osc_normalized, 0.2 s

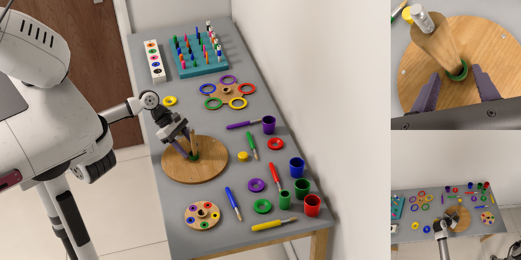R 612 140 45, 26 -58 -77, -91 -41 0, 50. Base. Camera -9 -1046 1334, 36 65 -67, 83 -55 -10

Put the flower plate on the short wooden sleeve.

[0.040, 0.199, 0.134, 0.004, 0.005, 0.172, 0.10, 0.000, 0.000, 0.000]
